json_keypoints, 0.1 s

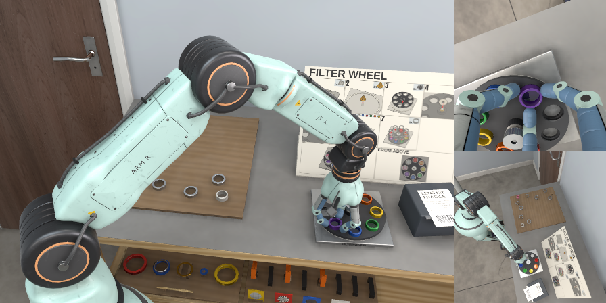R 236 -523 36, -1 0 -100, 81 58 0, 32, tips 0 -24 147, 21 12 146, -21 12 146. Base. Camera -483 -313 829, 78 5 -63, 5 -100 -2
{"arm": {"points": [236.7, -523.4, 156.0, 214.7, -538.3, 36.1, 257.0, -507.9, 35.9], "thumb": [0.0, -23.8, 146.5], "index": [20.5, 12.4, 146.2], "middle": [-21.4, 11.9, 146.2]}, "base": [0.0, 0.0, 0.000]}

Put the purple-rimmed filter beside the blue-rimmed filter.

{"arm": {"points": [236.6, -523.5, 155.9, 212.3, -540.0, 36.1, 259.4, -506.2, 35.8], "thumb": [0.0, -26.5, 146.5], "index": [22.4, 13.4, 146.3], "middle": [-23.6, 12.9, 146.3]}, "base": [-0.1, 0.0, 0.000]}
